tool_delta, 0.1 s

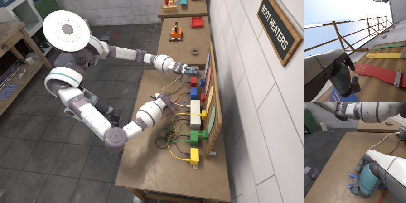R -125 1111 854, -52 86 0, 27 16 95, 11, tips 24 36 134, 26 80 135, 9 54 93. L 240 806 861, 84 -16 -52, 45 73 50, 11, tips 24 -36 133, 26 -80 136, 9 -54 93. Base. Camera 1127, -9 78 62, 99 11 0

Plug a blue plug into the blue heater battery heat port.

R496502512500499499499t500500500i500500500m500501499 L500500500500500500501m500500500
